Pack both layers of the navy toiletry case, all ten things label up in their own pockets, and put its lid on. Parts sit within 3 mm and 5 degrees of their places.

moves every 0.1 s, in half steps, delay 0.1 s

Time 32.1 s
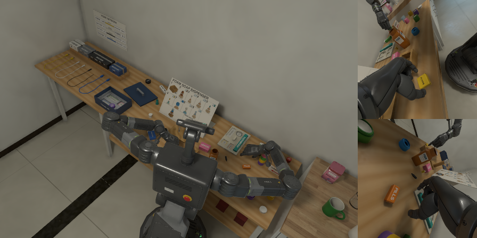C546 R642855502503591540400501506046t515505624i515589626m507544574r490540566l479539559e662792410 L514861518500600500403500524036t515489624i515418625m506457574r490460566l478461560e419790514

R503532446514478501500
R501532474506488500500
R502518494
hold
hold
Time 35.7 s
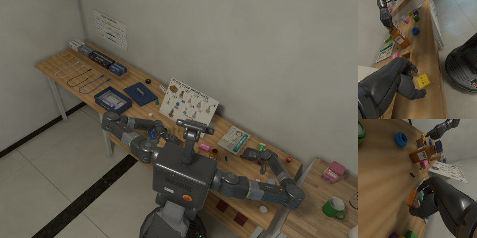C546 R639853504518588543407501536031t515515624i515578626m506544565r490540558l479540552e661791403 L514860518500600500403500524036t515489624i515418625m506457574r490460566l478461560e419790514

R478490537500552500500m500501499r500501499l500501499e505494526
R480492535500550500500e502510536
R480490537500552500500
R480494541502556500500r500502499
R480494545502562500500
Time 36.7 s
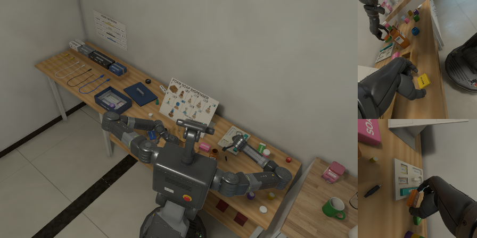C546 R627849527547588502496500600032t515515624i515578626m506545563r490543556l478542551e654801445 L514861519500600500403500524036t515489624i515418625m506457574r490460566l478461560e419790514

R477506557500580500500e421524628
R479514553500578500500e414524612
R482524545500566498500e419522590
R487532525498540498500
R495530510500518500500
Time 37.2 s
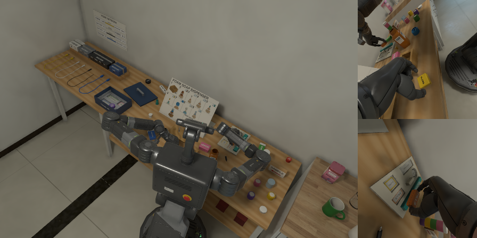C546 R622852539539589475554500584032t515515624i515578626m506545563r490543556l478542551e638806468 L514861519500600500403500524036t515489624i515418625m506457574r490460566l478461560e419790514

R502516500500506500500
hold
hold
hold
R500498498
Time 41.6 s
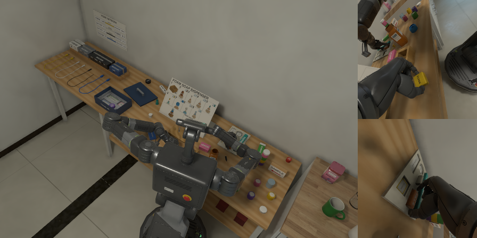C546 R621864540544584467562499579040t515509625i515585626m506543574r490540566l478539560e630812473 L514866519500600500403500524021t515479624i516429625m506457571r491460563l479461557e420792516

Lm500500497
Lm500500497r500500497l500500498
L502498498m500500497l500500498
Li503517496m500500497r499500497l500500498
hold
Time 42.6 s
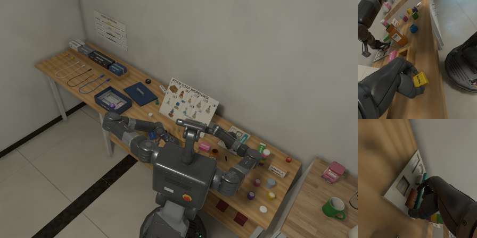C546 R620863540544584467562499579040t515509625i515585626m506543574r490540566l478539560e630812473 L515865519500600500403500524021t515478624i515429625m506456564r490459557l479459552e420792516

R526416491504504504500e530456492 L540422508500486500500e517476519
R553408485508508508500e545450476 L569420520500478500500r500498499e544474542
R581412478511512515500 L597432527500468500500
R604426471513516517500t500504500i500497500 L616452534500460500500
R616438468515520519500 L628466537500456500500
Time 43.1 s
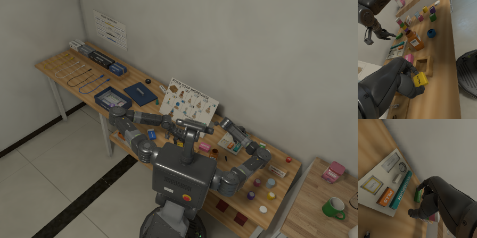C546 R636841536533590470568499573039t515509625i515584626m506543574r490540566l478539560e643801464 L534847525500600500400500502021t515478624i515429625m506455563r490457556l478458551e433786527

R622446466519520519500t500504500i500496500 L630474539500454500500
R626452462521522519500t499500500i500500499e552478421 L634482539500454500500
R632458459523522517500t500505499i500494499r500500499l500500499e546478418 L638488541502452500500
R634462459523522517500t500501500i500498500r499500500l501500500e538480422 L638494541502450500500
R634470459523522517500t500503500i500495500 L636498541502450498500
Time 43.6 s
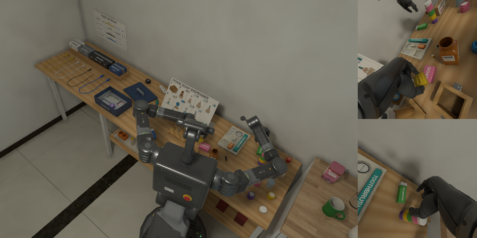C546 R665830528514597482580500560031t515515624i515578625m506543574r490540566l478539559e654797447 L565843535499600500406499465021t515478624i515429625m506455563r490457556l478458551e461786538

R636474459525524517500t500499500i500501500r500500501 L636504543502452498500e654508498
R636484459527524515500 L634510543502452498500e653508484
R634494459527522513500t500499500 L632516543502452498500e654514468
R628514461527522511500 L616532538500458500500e638526457
R620534464526522509500 L591544531500466500500e613534454
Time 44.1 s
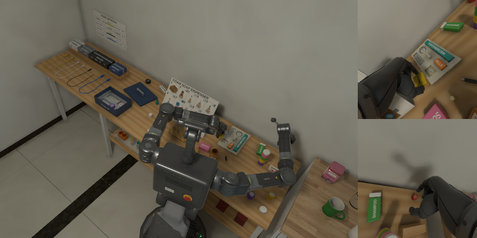C546 R700827519498600503590501543032t515514624i515579625m506543574r490540566l479539560e660794432 L601845545500600500429500430021t515478624i515429625m506455563r490457556l478458551e500788537

R602564469522518507500 L557554521502478498500e574550460
R579590476518514505500 L523550511502488498500e537550474
R549602482512510503500 L502534506e513534487
R520604491506506500500 L494518502
R504586498
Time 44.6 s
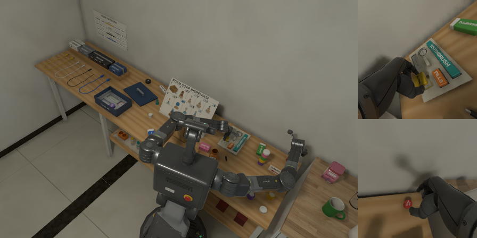C546 R722847513493598519595501531032t515514624i515579625m506543574r490540566l479539560e659800428 L612856549500600500439500420021t515478624i515429625m506455563r490457556l478458551e517798529

R498560500
R498534498
R496512500
hold
hold
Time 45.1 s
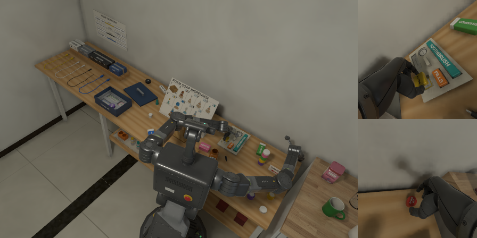C546 R723859513493598520595500530032t515514624i515579625m506543574r490540566l479539560e658806430 L612856549500600500439500421021t515478624i515429625m506455563r490457556l478458551e517798529

hold
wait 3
R494494500 L496496500
R492494502 L494496500
hold
hold
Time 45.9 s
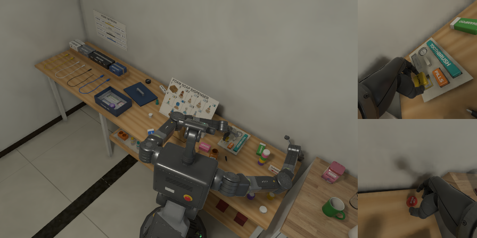C546 R722859513493598520595500530032t515514624i515579625m506543574r490540566l479539560e658806430 L611856549500600500439500421021t515478624i515429625m506455563r490457556l478458551e516798529

hold
R494510500t500503500i500497500
R492522502502500498500t500505500i500496500r500500499
R494526502t500502500i500499500r500500499
R496522500t500504500i500496500r499500500
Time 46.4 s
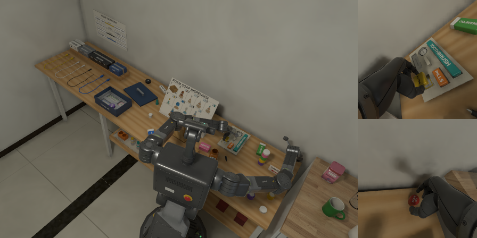C546 R721862514494598520595500530027t515517624i515576625m506543574r490540566l479539560e657807430 L611856549500600500439500421021t515478624i515429625m506455563r490457556l478458551e516798529

R496512500t500504500i500496500r500500501
Rt500504500i500496500
Rt500504500i500496500
Rt500504500i500496500
Rt500504500i500496500
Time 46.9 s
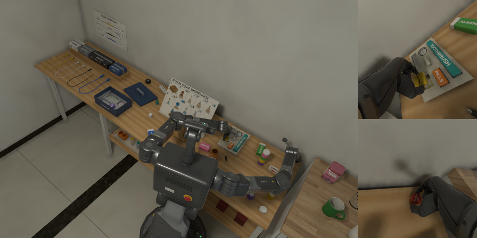C546 R721865514494598521595499530019t515523624i515570625m506543574r490540567l479539560e657808430 L611856549500600500439500421021t515478624i515429625m506455563r490457556l478458551e516798529

Rt500504500i500496500
Rt500502499i500498499r500500499
Rt500508498i501492498m500500498r500500498l500500498
Rt501513497i502487497m500500497r500500497 L498500498
R498496498t501515497i502486497m500500497r500500497l501500497 L498510498500502500500
Rt501515496i501486496m500500497r500500497 L498520498
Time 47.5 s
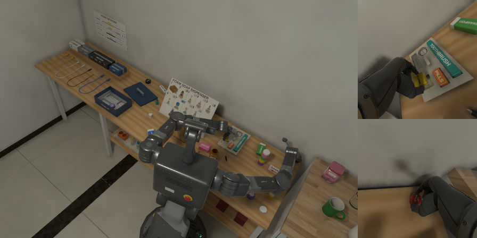C546 R721865514494598520595499530016t515525624i516568625m506543571r490540564l479539558e657808430 L611857549500600500439500421021t515478624i515429625m506455563r490457556l478458551e517799529

Rt501516496i501485496m500500497r500500497l501500497 L498526498500502500500
Ri501484496m500500497r500500497 L498526500
Ri502484496m500500497r500500497l500500498 L498524500
Rt501516496m500500497r500500497l500500498 L498522498t501487498i501513498
Rm500500497l500500498 L498512498t500496499i500504499
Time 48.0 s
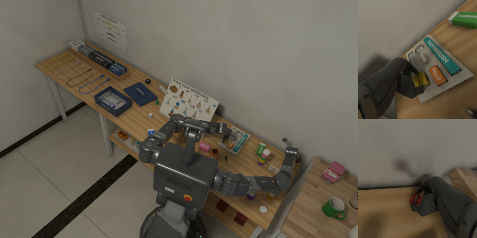C546 R721865514494598521595499530015t515526624i515568625m507544567r491540560l479539554e657808430 L612864549500600500438500421021t515478624i515429625m506455563r490457556l478458551e517803528

Rm500500497r500501498l500501498 L496504500t500501500i500499500
Lt500501500
Rm500501499l500501499 L496496500t500502500i500499500
Rr499501499l500501499 L498492500t500502500i500498500
L498490500t500503500i500496500
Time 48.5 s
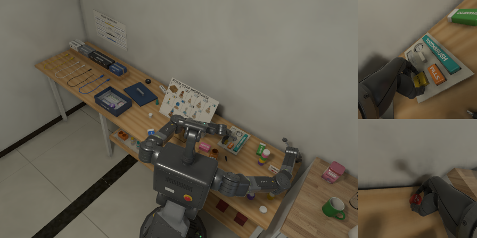C546 R721865514494598521595499530015t515526624i515568625m507544563r491540557l479540552e657808430 L611865549500600500438500421025t515481624i515427625m506455563r490457556l478458551e517803528

L498492498m500500501r500501501l500500501
Rr500502499l500501500 L498494498m500501505r500502504l500501504
Lm500500506l500501503
Lm500500506r500501506l501502505
R496494500 L498494500i500499500m500501505r500501505l500500503
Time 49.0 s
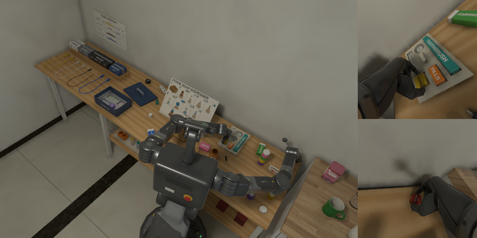C546 R721865514494598521595499530016t515526624i515568625m507544563r490543556l478542551e657808430 L612864549500600500438500421029t515484624i515423625m506455568r490459559l478460554e517803528

R496476500 L496478500m500501504r500501504l500500503
R496452498 L494462498m500501503r500500502
R492418498500496500500 L482450493500498500500r500500502
R480394495498490500500 L467450484500496500500l501500501
R460386492498478500500e516458463 L433460475500492500500
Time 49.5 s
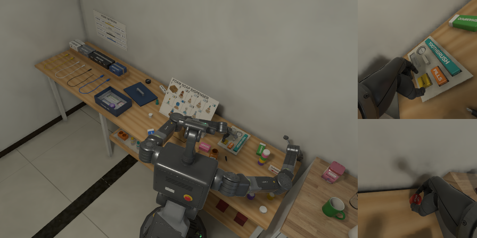C546 R720854514494598520595500532016t515526624i515568625m507545563r490543556l478542551e659803427 L610857548500600500439500421029t515484624i515422625m506457574r490460565l478460558e513799531

R438392489498468500500e515460451 L402476463500488500500t500503500i500497500
R417404484498456500500e511466440 L378492456500486500500t500509500i500492500l500501501
R399416483498444500500e507472440 L374502453500484500500t500511500i500490500
R385432480498436500500e503476440 L388514456498486502500
R375446480496430498500e501478446 L408520463498488502500
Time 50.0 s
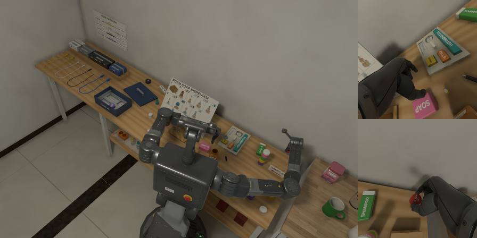C546 R704831510489598516581499559016t515526624i515568625m507545563r490543556l478542551e662796415 L586853540501600501447501415040t515491624i515415625m506457574r490460566l478461559e495798537

R367460477496428498500 L441524477
R361468477498424498500 L467524488500496502500
R359476477498422500500 L486516493
R355480475498420498500
R355484475498420498500
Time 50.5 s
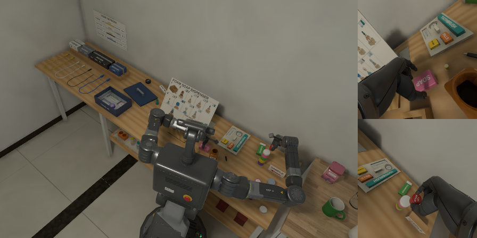C546 R667820504486599503522500598016t515526624i515568625m507545563r490543556l478542551e661791402 L572858534500600500453500412046t515495624i515412625m506457574r490460566l478461559e485802538

R353486474500420498500
R355490477500422498500
R359496477500424498500
R379506480500434500500
R401514483502446500500e500512530
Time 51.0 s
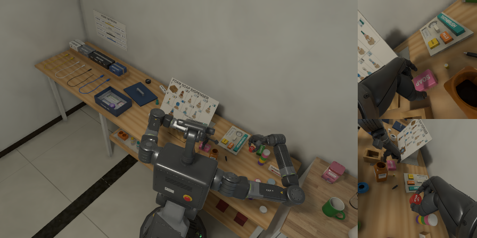C546 R631818497491599495455501589016t515526624i515568625m507545563r490543556l478542551e662794407 L572858534500600500453500412046t515495624i515412625m506457574r490460566l478461559e485801538

R436522491502466500500
R466524494500482500500
R488518497
hold
hold
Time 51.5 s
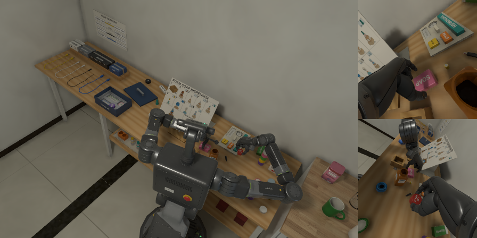C546 R620824495493599493437501578016t515526624i515568625m507545563r490543556l478542551e661795410 L573858534500600500453500412046t515495624i515412625m506457574r490460566l478461559e486801538

hold
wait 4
L498510498500500498500t501496500i501502500
L500522498t501491500i501507500m500500499r500500499l501500499
L498528498t500494500i500505500m500500501r500500501l501500500
L498524498t500495500i500505500m500500501r500500501
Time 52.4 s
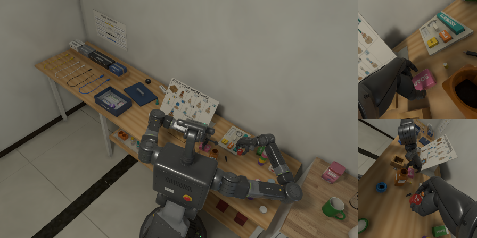C546 R620824495492599493437501578016t515526624i515568625m507545563r490543556l478542551e661795410 L573862534500600500452500412036t515488624i515417625m506457574r490460566l479461559e486804537

L498514498t500497500i500505500l500500501
Lt500497500i500505500
Lt500497500i500505500
Lt500501500i500501500
Lt500493499i500507499m500500499r500500498l500500499
Lt501486498i501513498m500500497r500500497l500500497
Lt501482497i502516497r500500497l501500497
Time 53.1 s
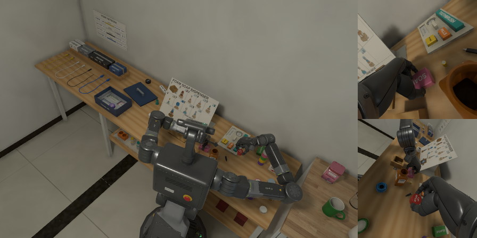C546 R620824495492599493437501578016t515526624i515568625m507545563r490543556l478542551e661795410 L573864534500600500452500412031t515485624i515422625m506457574r490460565l479461559e486805537

Lm500500497r500500497l501499497
L498494500t501482497i502518497m500500497r500500497
L498478500m500500497r500500497l500500498
R494498500 L496456500m500500497r500500497l500500498
R480498503500494502500 L494426500500502500500
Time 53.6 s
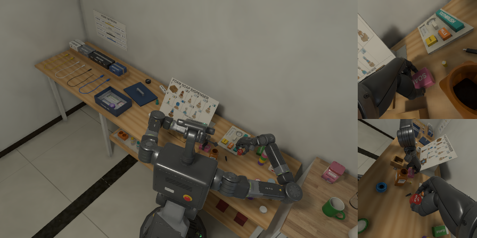C546 R620824495492599493437501578016t515526624i515568625m507545563r490543556l478542551e661795410 L573862534500600500452500412029t515484624i516423625m506457569r490460561l479460555e485803537

R460498506500486502500 L488402501500508500500m500500497r500499497l500499498e489444511
R429496512498474502500 L478388507498518500500e465432514
R403494519498464502500 L463388512498530502500m500500497l500499498e441432511
R383494526496456504500 L443396519496546502500r499499499e412440501
R372496527496452504500 L427406522496560504500
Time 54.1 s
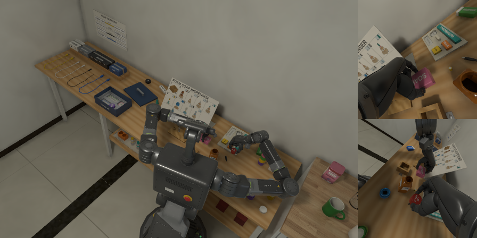C546 R607824497492599491425500566016t515526624i515568625m507545563r490543556l478542551e661799422 L569839535500600499442499418029t515484624i516423625m506456565r490459558l478459552e478791540

R371498525496452504500 L417426526496568504500m500499499r500499499l500499499
R371500523496452504500 L415444526496574504500
R377504524494454502500e435510625 L415460526498574504500
R381508524494456502500e428506616 L413470526500576504500m500499499r500498499
R399512519496464502500 L413480526500576506500
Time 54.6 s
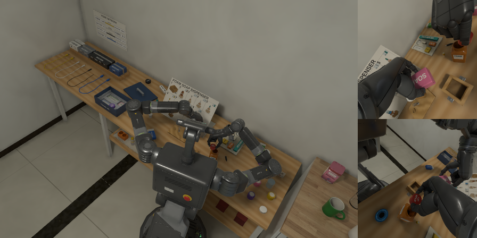C546 R574824504495598483404500529016t515526624i515568625m507545563r490543556l478542551e648805455 L548822542495600498406495465030t515484624i516423625m506456563r490458556l478458551e450783535

R421516512498470502500 L415486526500576506500
R452520506500482502500 L415494524500576506500
R480520501500492502500 L417504522500574506500
R496514498 L421520520502574506500
L425540520502570506500
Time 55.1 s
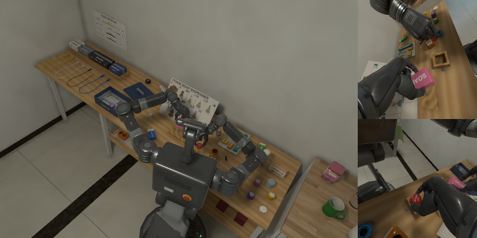C546 R557829508498598479400500506016t515526624i515568625m507545563r490543556l478542551e635808470 L523820550491600504407490536030t515484624i516423625m506455562r490457556l478458551e438787530

L443560515502552506500e494518496
L464572508502532504500e494518496
L484562501502514502500
L496544498
L502518498
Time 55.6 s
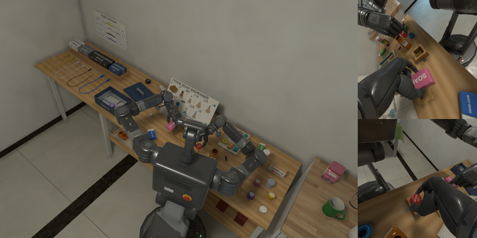C546 R556830508498598479400499506016t515526624i515568625m507545563r490543556l478542551e635808470 L512835553490599508425488565030t515484624i516423625m506455562r490457556l478458551e436791528

R502498498
hold
hold
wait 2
R502498496 L504496496
R504498496
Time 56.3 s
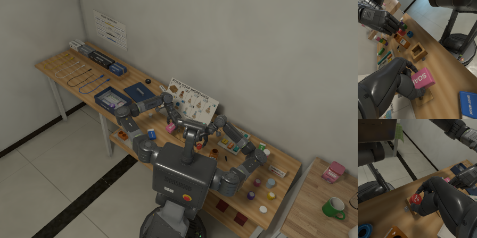C546 R557830508498598479400499506016t515526624i515568625m507545563r490543556l478542551e635808470 L512837553490599508425487564030t515484624i516423625m506455562r490457556l478458551e436792528

R504498496t500516496i503483495 L504496496
hold
hold
hold
B501502500
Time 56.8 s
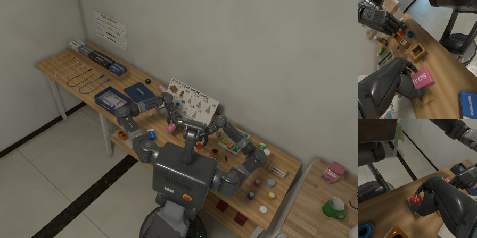C546 R557830508498598479400499506015t514526624i516568625m507545563r490543556l478542551e636808470 L513837553490599508425487564030t515484624i516423625m506455562r490457556l478458551e436792528

B503506502
B506513504
Rt503516496 Lt502482497 B510520506
B513527507
B516533509
